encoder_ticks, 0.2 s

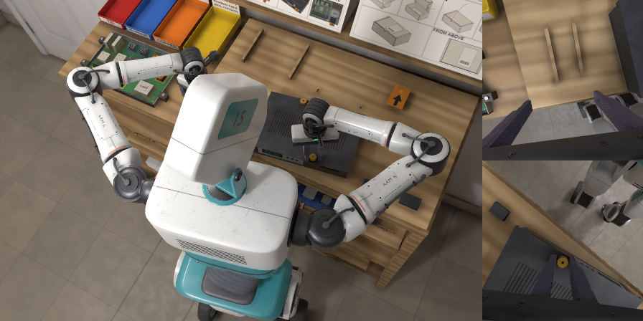R joints 96 43 -99 123 -89 83 -120, 365 -151 86, 0 0 -100, -32 95 0, 27. L joints 109 48 -112 107 -81 79 41, 444 224 106, 0 0 -100, -26 -97 0, 128. Torso joints 381. Base. Camera -311 -257 1448, 40 21 -89, 28 -95 -10
3146,2541,917,3442,1040,2996,682,27,3284,2591,775,3270,1131,2945,2517,128,381,0,0,2048

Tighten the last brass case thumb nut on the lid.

3144,2541,918,3442,1038,2997,511,22,3283,2591,775,3270,1130,2945,2517,128,381,0,0,2048
